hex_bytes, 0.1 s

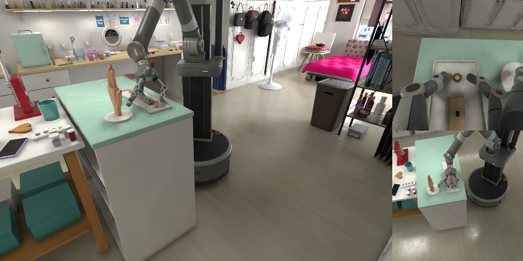R -206 373 1006, 34 75 -56, -83 -4 -56, 40, tips 0 -33 176, 30 124 157, 0 31 178, -30 125 157. Camera 1238, -1 48 88, 100 2 0

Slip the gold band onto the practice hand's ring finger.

7EF80280E800800800C3B8008307FF8008008008007CC7F8800800800
